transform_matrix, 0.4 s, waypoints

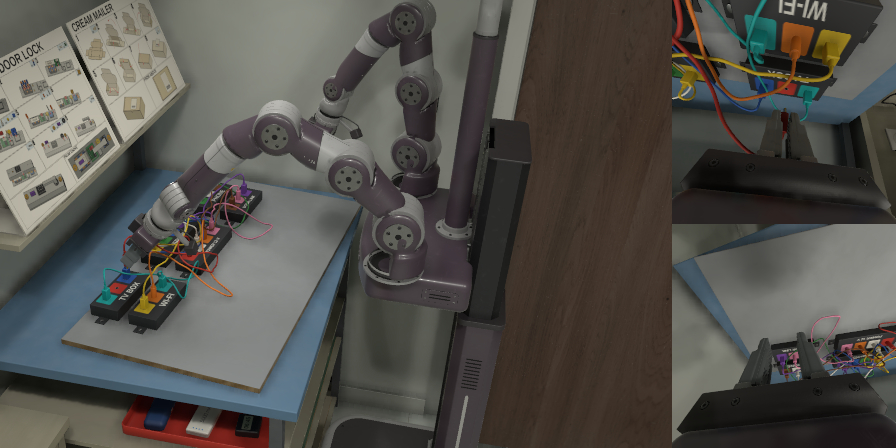R 334 -259 207, 25 -3 -97, 9 100 -1, 36. L 647 221 140, 59 -8 -81, 13 99 -1, 12. Base. Camera -17 1504 1074, 13 -85 -51, -98 -19 6
right matrix: -0.963 0.087 0.253 0.334 0.083 0.996 -0.027 -0.259 -0.255 -0.005 -0.967 0.207; gripper: 0.036
left matrix: -0.799 0.127 0.588 0.647 0.099 0.992 -0.081 0.221 -0.593 -0.007 -0.805 0.140; gripper: 0.012
base: 0.000 0.000 0.000

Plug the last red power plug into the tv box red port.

right matrix: -0.964 0.087 0.253 0.334 0.083 0.996 -0.026 -0.259 -0.254 -0.004 -0.967 0.207
left matrix: -0.789 0.088 0.609 0.656 0.067 0.996 -0.057 0.219 -0.611 -0.004 -0.791 0.106; gripper: 0.008
